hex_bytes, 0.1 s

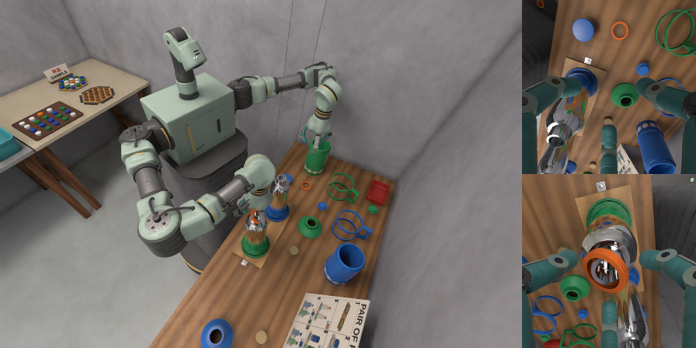R 18 739 420, 0 100 0, -30 0 95, 68, tips 0 -42 146, 36 21 147, -36 21 146. L 248 682 717, -1 100 0, 94 1 35, 61, tips 0 39 147, 34 -19 147, -34 -19 147. Base. Camera 1025, 3 78 63, 100 -4 0

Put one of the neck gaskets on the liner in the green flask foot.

800800800800800800854800800800800800800800800800800800800800800800911800800800800800800800800800800800800
